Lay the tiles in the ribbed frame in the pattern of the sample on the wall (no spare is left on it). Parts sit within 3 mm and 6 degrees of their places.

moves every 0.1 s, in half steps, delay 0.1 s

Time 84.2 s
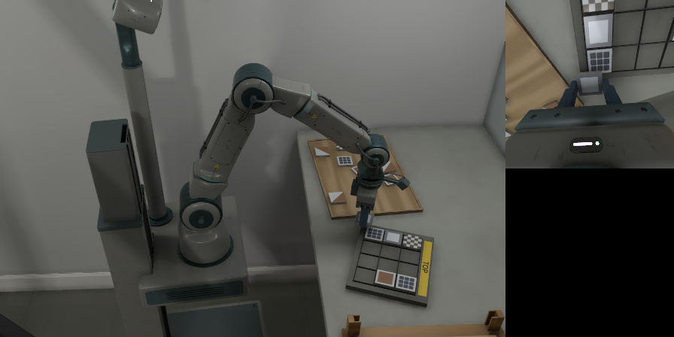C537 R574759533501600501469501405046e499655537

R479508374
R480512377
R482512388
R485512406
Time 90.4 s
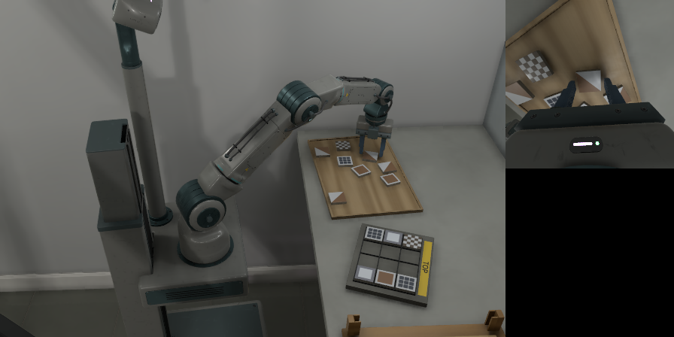C537 R594767624501600500596500472054e528685570

R498508499
hold
hold
hold
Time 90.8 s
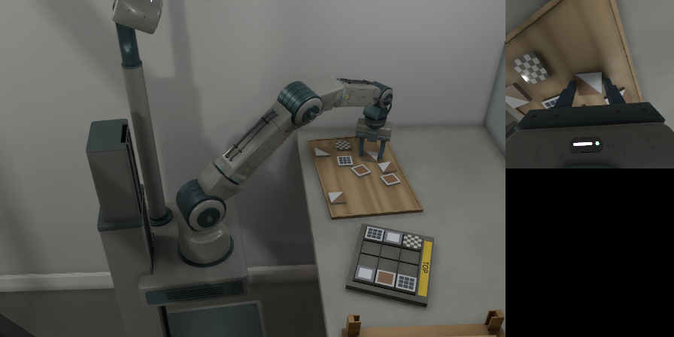C537 R594769624501600500596499472054e528686570

R500498500500500500488
hold
R500500500
hold
R500498500
R500488500
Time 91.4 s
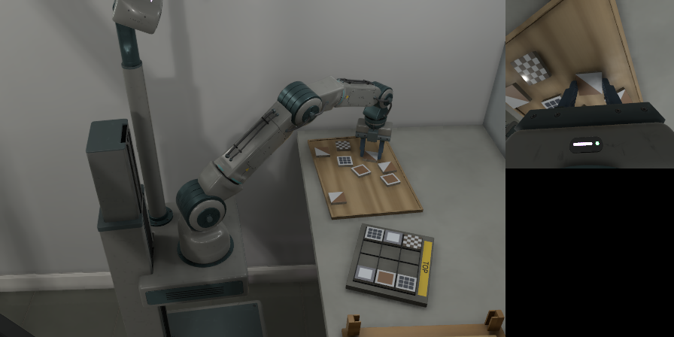C537 R594769624501600500596499472046e528686570

R499476497
R499466490
R501462475
R504466444
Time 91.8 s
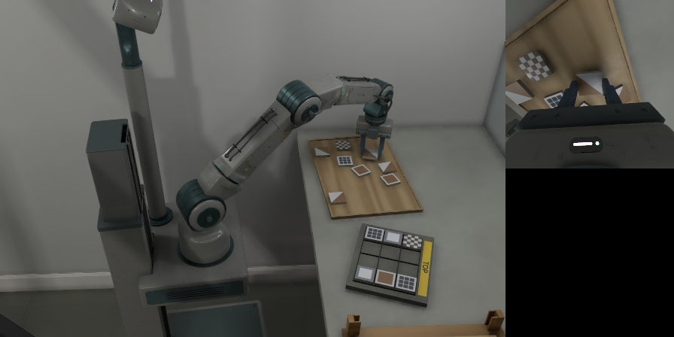C537 R594765623501600500596499472046e528684569

R505474409
R504484383
R506490372499502502500
R506496369
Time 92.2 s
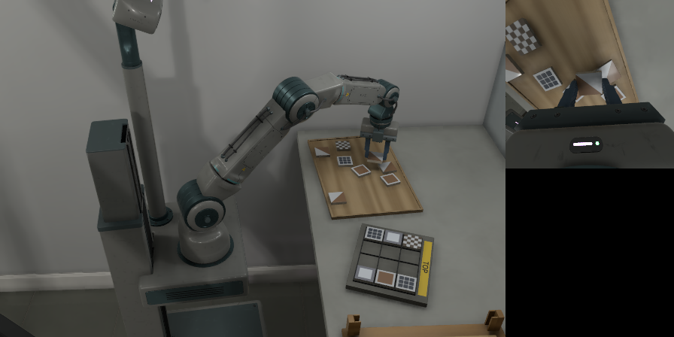C537 R595760607501600500596499472046e525677560

R505498367
R504498368
R505498367500502500500
R506500369
